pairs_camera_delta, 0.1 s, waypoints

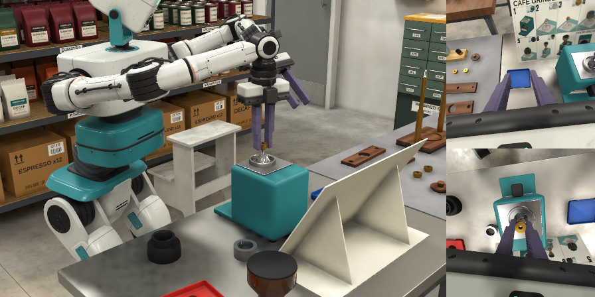R 104 -13 1411, 1 93 36, 90 -17 41, 22. L 229 -140 1594, 53 81 -25, -70 26 -66, 44. Base. Camera 729, -1 -93 -36

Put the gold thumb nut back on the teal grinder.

R: position x=+0 y=+6 z=+3 rotation rx=+0.2 ry=+0.5 rz=+0.1 grip=-22 | L: position x=+0 y=-1 z=-1 rotation rx=+0.2 ry=+0.2 rz=+0.1 | base forward=+0 left=+0 turn_left=+0.0
